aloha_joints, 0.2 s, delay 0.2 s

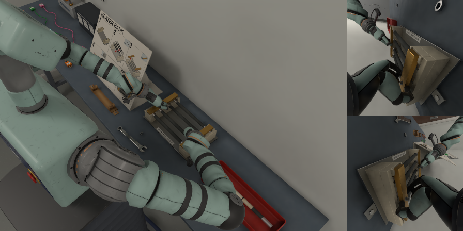R joints 34 51 -66 104 26 -32 -3, 454 -140 52, 63 -10 -77, 15 99 0, 11, tips 14 23 91, 14 55 92, 5 38 53. L joints 54 45 -86 92 24 -18 3, 491 84 51, 64 -1 -77, 1 100 0, 10, tips 12 -23 91, 15 -53 90, 5 -37 53. Torso joints 393. Base. Camera -108 -540 1011, 46 44 -77, 68 -74 -1
[0.942, 0.784, -1.499, 1.607, 0.414, -0.317, 0.057, 0.12, 0.012, -0.023, 0.091, 0.015, -0.053, 0.090, 0.005, -0.037, 0.053, 0.593, 0.886, -1.153, 1.818, 0.452, -0.552, -0.054, 0.14, 0.014, 0.023, 0.091, 0.014, 0.055, 0.092, 0.005, 0.038, 0.053, 0.393, 0.000, 0.000, 0.000]

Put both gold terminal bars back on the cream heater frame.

[1.000, 0.782, -1.592, 1.562, 0.415, -0.187, -0.002, 0.00, 0.014, -0.032, 0.086, 0.017, -0.043, 0.086, 0.005, -0.038, 0.053, 0.595, 0.885, -1.154, 1.817, 0.454, -0.553, -0.054, 0.00, 0.014, 0.033, 0.087, 0.017, 0.043, 0.086, 0.005, 0.038, 0.053, 0.393, 0.000, 0.000, 0.000]
